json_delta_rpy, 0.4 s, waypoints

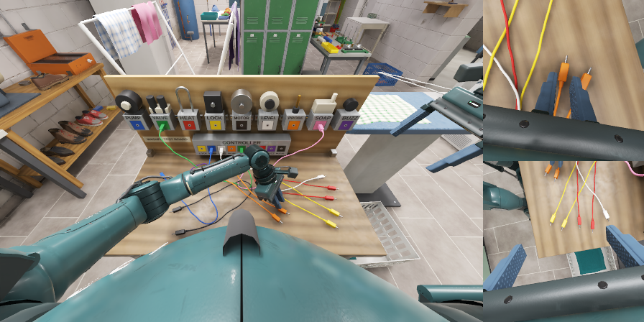R 377 -400 316, -3 43 -90, 100 1 -2, 110. L 373 -134 52, -24 -44 -87, -87 49 -1, 19. Base. Head 0 49. Camera 107 0 575, 66 0 -75, 0 -100 0

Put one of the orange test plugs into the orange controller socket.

{"right": {"position": {"x": 0.0, "y": -0.2, "z": 0.0}}, "left": {"position": {"x": -8.6, "y": -12.9, "z": -34.9}, "rotation": {"roll": 0.0, "pitch": 0.1, "yaw": -0.3}}}
